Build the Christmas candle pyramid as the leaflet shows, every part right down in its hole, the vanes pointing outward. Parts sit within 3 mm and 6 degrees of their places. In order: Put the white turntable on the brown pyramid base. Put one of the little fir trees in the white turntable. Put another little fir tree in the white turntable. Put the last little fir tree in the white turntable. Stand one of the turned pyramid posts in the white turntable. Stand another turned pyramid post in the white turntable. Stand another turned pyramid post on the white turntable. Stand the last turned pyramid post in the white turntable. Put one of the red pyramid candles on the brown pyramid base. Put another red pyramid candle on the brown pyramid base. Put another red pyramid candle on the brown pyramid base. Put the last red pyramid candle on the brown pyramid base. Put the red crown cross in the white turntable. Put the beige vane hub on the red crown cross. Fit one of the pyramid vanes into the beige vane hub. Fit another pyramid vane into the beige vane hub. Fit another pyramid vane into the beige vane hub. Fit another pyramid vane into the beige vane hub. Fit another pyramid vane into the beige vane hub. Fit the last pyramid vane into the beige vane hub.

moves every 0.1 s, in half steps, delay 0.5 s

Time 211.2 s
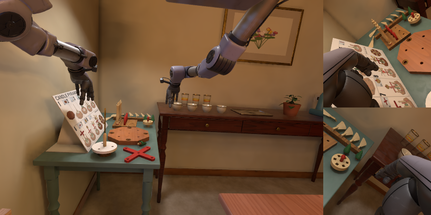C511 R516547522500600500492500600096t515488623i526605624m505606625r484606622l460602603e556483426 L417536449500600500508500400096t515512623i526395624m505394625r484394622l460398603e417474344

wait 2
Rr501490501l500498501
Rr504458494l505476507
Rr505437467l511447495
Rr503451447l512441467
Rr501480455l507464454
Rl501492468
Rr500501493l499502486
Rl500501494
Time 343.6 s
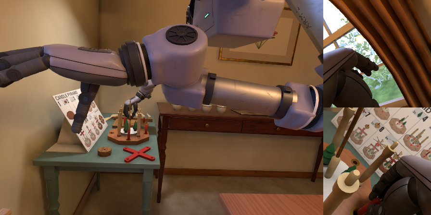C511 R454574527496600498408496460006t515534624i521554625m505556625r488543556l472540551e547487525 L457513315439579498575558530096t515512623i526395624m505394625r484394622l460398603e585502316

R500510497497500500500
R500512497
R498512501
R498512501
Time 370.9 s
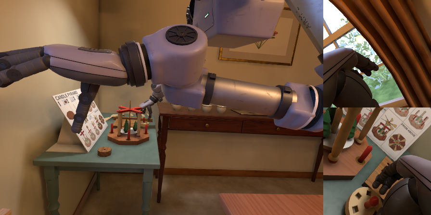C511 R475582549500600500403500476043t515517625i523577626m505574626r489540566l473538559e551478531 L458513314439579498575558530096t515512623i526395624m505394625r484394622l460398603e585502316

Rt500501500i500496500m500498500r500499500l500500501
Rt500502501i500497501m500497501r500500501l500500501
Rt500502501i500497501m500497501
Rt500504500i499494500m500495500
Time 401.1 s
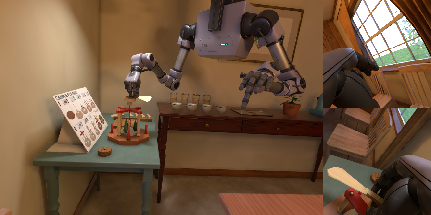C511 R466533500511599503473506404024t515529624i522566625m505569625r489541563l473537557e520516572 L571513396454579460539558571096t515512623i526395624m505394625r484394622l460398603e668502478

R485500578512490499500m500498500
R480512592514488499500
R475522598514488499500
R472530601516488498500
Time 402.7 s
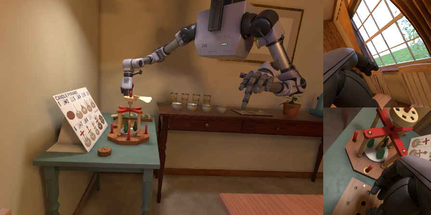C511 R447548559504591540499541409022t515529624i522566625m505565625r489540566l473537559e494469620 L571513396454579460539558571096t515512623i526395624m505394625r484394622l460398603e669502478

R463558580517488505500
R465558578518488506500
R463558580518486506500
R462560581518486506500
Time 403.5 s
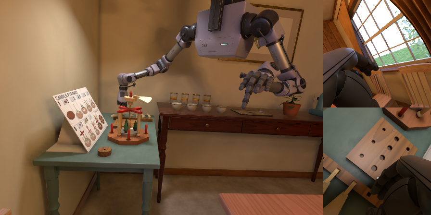C511 R431573595491579560512561421022t515529624i522566625m505565625r489540566l473537559e500490608 L571513396454579460539558571096t515512623i526395624m505394625r484394622l460398603e668502478

R489524519504498502500
R495512507
hold
hold
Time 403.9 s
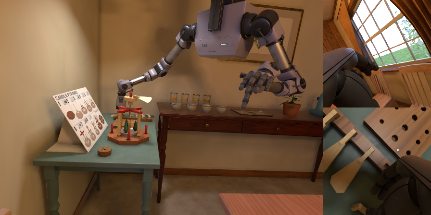C511 R424585610484573566516568429022t515529624i522566625m505565625r489540566l473537559e497496598 L571513396454579460539558571096t515512623i526395624m505394625r484394622l460398603e668502478

hold
hold
hold
R499498498
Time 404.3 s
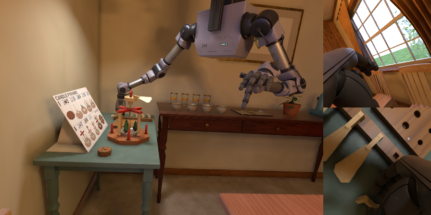C511 R424587612483572567516569430022t515529624i522566625m505565625r489540566l473537559e495497593 L571513396454579460539558571096t515512623i526395624m505394625r484394622l460398603e668502478

hold
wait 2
R497512510t500499500i500501500
R496524518t500504499i500499500m500497499r500500499
R497526515t500501500m500499500r500499500
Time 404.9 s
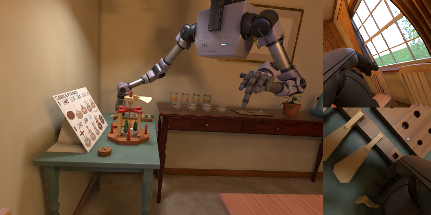C511 R423587612483572567516569430022t515529624i522566625m505565625r489540566l473537559e495497593 L571513396454579460539558571096t515512623i526395624m505394625r484394622l460398603e668502478

R499522508t500501500i500499500m500499500
R501514504t501506499i500497499m500497499r500500499l500500499
Rt500499500i500501500m500499500r500501500l500500501
Rt500504499i500498500m500499500r500500499l500501500
Rt499497501i500500501m500503501r500500501l500500501
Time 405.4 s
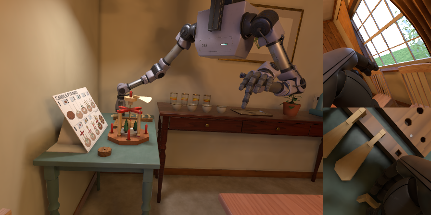C511 R423591615483572567516569430019t515530624i522565625m505563625r489540566l473537559e492497588 L571513396454579460539558571096t515512623i526395624m505394625r484394622l460398603e668502478

Rt500498501
Rm500504501
Rm500504501
Rm500504501
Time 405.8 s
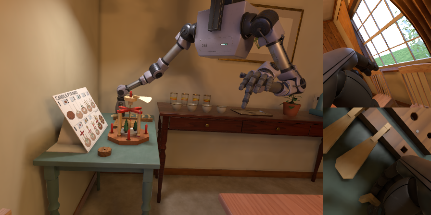C511 R423592615483572567516569430016t515532623i522564625m505561625r489540565l473537559e490497585 L571513396454579460539558571096t515512623i526395624m505394625r484394622l460398603e668502478

Rm500504501
Rm500505501
hold
R502502499m500505502
Rt500504500i500496500m500499501
Rt500505500i499494500m500497501
Rt500505500i499494500m500495500
Rt500505500i499494500m500495500
Rt500505500i499494500m500495500
Rt500500499i500498500m500495500
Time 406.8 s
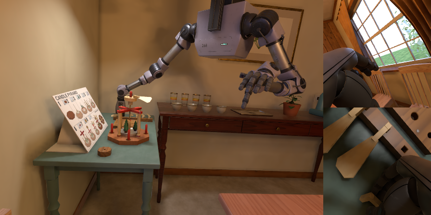C511 R423592615483572567516569430018t515530624i522564626m505563625r489540566l473537560e490497586 L571513396454579460539558571096t515512623i526395624m505394625r484394622l460398603e668502478

Rt500505498i500496498m500498498
Rt501511496i500494497m500497497r500500498l500500498
Rt502517495i499492497m500495497r500500497
Rr500500497l500500497
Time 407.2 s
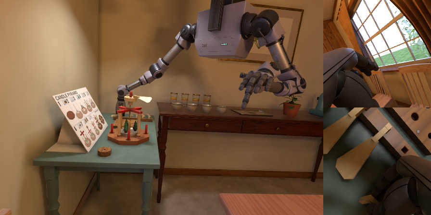C511 R423593615483572567516569430007t515535625i521557626m505558626r489540566l473537560e490497585 L571513396454579460539558571096t515512623i526395624m505394625r484394622l460398603e668502478

R500492497497500500500r500500497
R501478492497498500500m500493497r500500497l500500498
R504464479496496501500t502513495i499491496r500500497l500500498
R510454457490494500500
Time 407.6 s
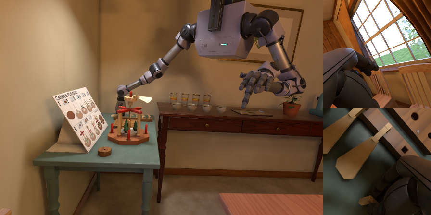C511 R423593615483572567516569430005t515536624i521555625m505556625r489540565l473537559e490497585 L571513396454579460539558571096t515512623i526395624m505394625r484394622l460398603e668502478

R514442436487492500500m500494497r500501497l500500498
R514434423484488500500
R516430416482488499500i499492497r500501498l500501498
R516428414480488498500
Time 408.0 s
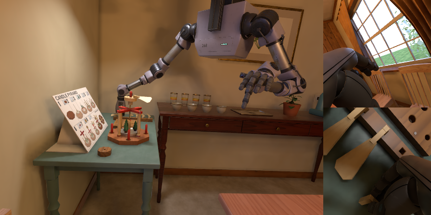C511 R423590614482573566516568429004t515537624i521556626m505557625r489540561l473537556e494497593 L571513396454579460539558571096t515512623i526395624m505394625r484394622l460398603e669502478

R516428414480488498500r500501498l500501498
R516430414480488498500
R513430413480488498500
R512428412482488496500r500501500l500501499
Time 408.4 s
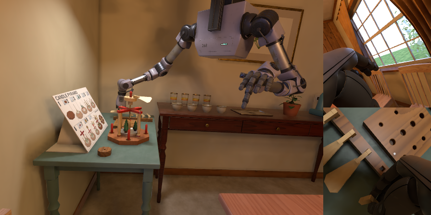C511 R426577599477579558521562424004t515537624i521556625m505556625r488541558l473537554e500490608 L571513396454579460539558571096t515512623i526395624m505394625r484394622l460398603e669502478

R511428413482488496500
R512430415482488496500
R512430412480488498500
R512432412482488496500
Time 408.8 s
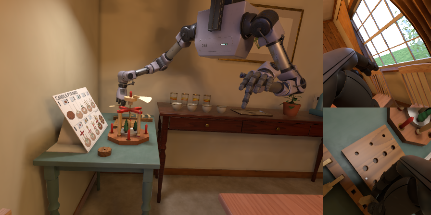C511 R429563581473586544529551419004t515537624i521556625m505556625r488542556l473539552e497479616 L571513396454579460539558571096t515512623i526395624m505394625r484394622l460398603e669502478

R511434407482486496500
R515440405482486496500
R520448403481488495500
R525456405482488494500
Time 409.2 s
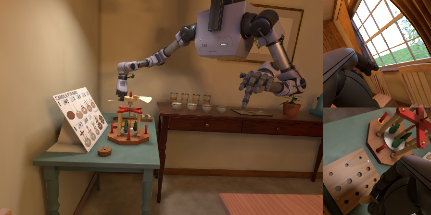C511 R432548562471591531537540416004t515537624i521556625m505556625r488543556l472539551e491471617 L571513396454579460539558571096t515512623i526395624m505394625r484394622l460398603e668502478

R529464401483488495500
R534470397483488495500
R537478398483488495500
R539484401483488495500
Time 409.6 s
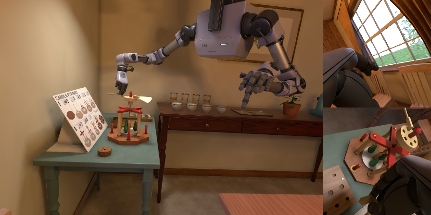C511 R435535542471594516546528416004t515537624i521556625m505556625r488543556l472539551e489477611 L571513396454579460539558571096t515512623i526395624m505394625r484394622l460398603e668502478

R540488405485488494500
R536492416485490494500
R526500439489492496500
R517512464
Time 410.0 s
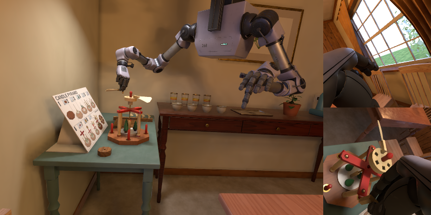C511 R442527520474597502555516418004t515537624i521556625m505556625r488543556l472539551e491494594 L571513395455579460539559571096t515512623i526395624m505394625r484394622l460398603e668503478

R508516481497498500500
R503510495499498498500
hold
hold
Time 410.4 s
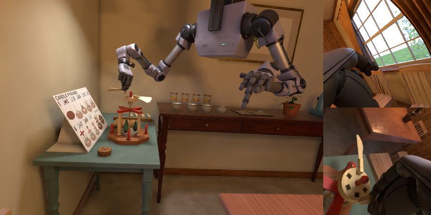C511 R450525501478597489562505421004t515537624i521556625m505556625r488543556l472539551e496505575 L571513395455579460539559571096t515512623i526395624m505394625r484394622l460398603e668503478

hold
hold
R501502502501500502500
R504504502501500504500
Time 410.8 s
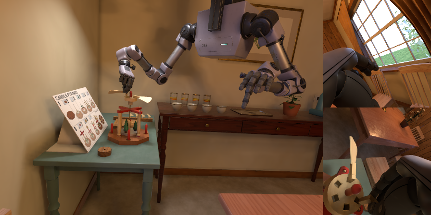C511 R451527497480597487563503423004t515537624i521556625m505556625r488543556l472539551e498507572 L571513396454579460539558571096t515512623i526395624m505394625r484394622l460398603e668502478

R506504501501500504500
R504506502
R501508502
R500510500
R500512500
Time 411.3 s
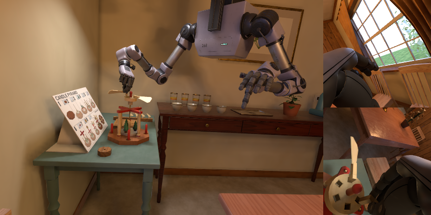C511 R452528497478597487563504423004t515537624i521556625m505556625r488543556l472539551e499507572 L571513396454579460539558571096t515512623i526395624m505394625r484394622l460398603e668502478

R500512500
R500512500
R500512500
R500512500
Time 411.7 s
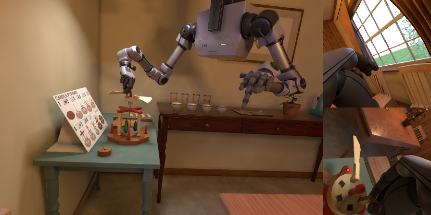C511 R452529498477597487563505423004t515537624i521556625m505556625r488543556l472539551e500508572 L571513396454579460539558571096t515512623i526395624m505394625r484394622l460398603e668502478

R498510501
hold
hold
hold
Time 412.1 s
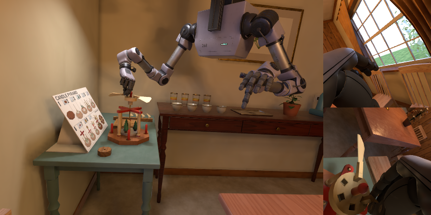C511 R452532498478597488563505423004t515537624i521556625m505556625r488543556l472539551e501509572 L571513396454579460539558571096t515512623i526395624m505394625r484394622l460398603e668502478

Rt501507498i500496499m500497499
Rt499500500i500499500m500499500
Rt500499500i500501500m500501500
hold
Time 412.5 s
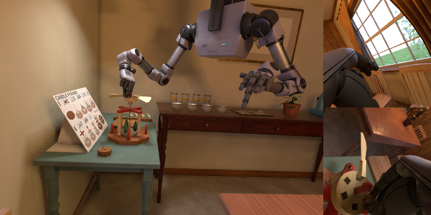C511 R452533498477597487563505423004t515537624i521556625m505556625r488543556l472539551e501509572 L571513396454579460539558571096t515512623i526395624m505394625r484394622l460398603e668502478

Rt500500499i500501500m500501500
Rt500499500i500501500m500502500
Rt500495500i501506500m500505500
Rt500494500i501508499m500506500r500498504l500499504
Rt500496500i501507499r500497506l500499505
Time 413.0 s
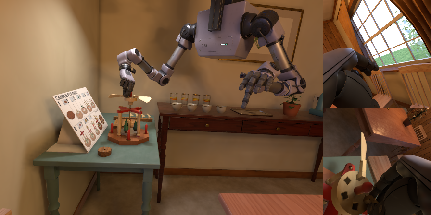C511 R452533498477597487563505423007t515535624i521557626m505557625r488543556l472539551e501509572 L571513396454579460539558571096t515512623i526395624m505394625r484394622l460398603e668502478

Rt500499500i500502500r500497507l500499506
R500488500500504500500r500499506l500499505
R500466500502508499500
R497452510502516499500
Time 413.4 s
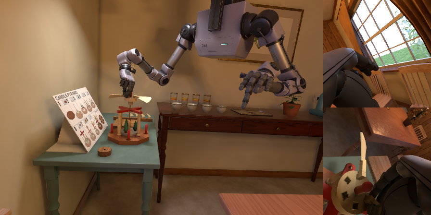C511 R452533498477597488563505423014t515532624i522561625m505561625r488543556l472539551e501509572 L571513396454579460539558571096t515512623i526395624m505394625r484394622l460398603e668502478

R494452525500524497500
R493472543502530496500r500500501
R493492559502534493500
R492512565501538494500
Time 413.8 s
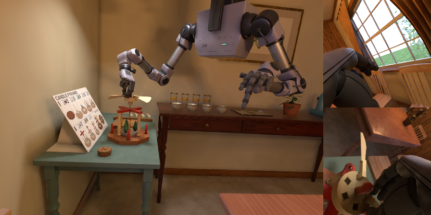C511 R452531498477597488562505421020t515529624i522564625m505564625r489540565l473538558e500508572 L571513396454579460539558571096t515512623i526395624m505394625r484394622l460398603e668502478

R491524566501538494500
R491530563501536494500
R492532562499536496500
R491536560499536496500
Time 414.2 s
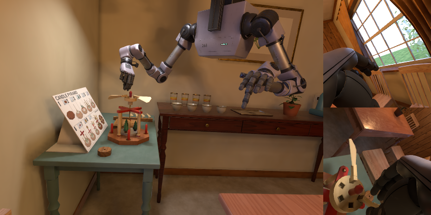C511 R451523504478597494546505412020t515530624i522564625m505564625r489540566l473538559e496501588 L571513396454579460539558571096t515512623i526395624m505394625r484394622l460398603e669502478

R492540562499538496500
R493540559499538496500
R494540558499536496500
R493542556498536494500
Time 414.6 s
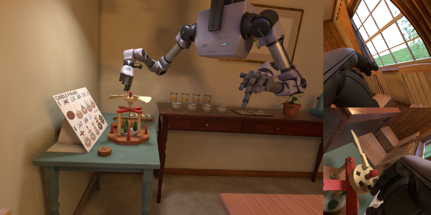C511 R449528518481598500521504402020t515530624i522564625m505564625r489540566l473538559e496485610 L571513396454579460539558571096t515512623i526395624m505394625r484394622l460398603e669502478

R495542555498536494500
R496542556498536497500
R496544556498536497500
R496544556496538495500
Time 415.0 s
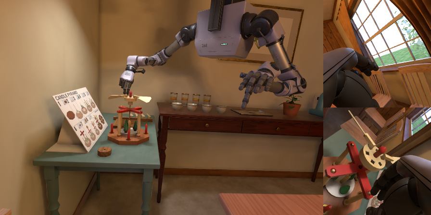C511 R448537531485599505494504400020t515530624i522564625m505564625r489540566l473538559e495467622 L571513396454579460539558571096t515512623i526395624m505394625r484394622l460398603e669502478

R496544556496538495500
R496544556498536497500
R494546558498538497500
R496544556496538495500
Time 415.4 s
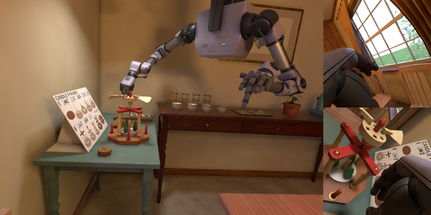C511 R447546543490599506468503405020t515530624i522564625m505564625r489540566l473538559e496460626 L571513396454579460539558571096t515512623i526395624m505394625r484394622l460398603e669502478

R496544556496538495500
R496544559496538498500
R496542556496536498500
R496544559496536498500
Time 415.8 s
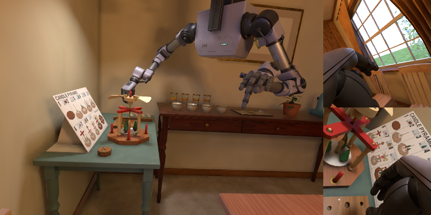C511 R446555555495600506444502417020t515530624i522564625m505564625r489540566l473538559e505465629 L571513396454579460539558571096t515512623i526395624m505394625r484394622l460398603e668502478

R494542558496536498500
R496544559496538498500
R494544558494538499500
R496544556494536499500
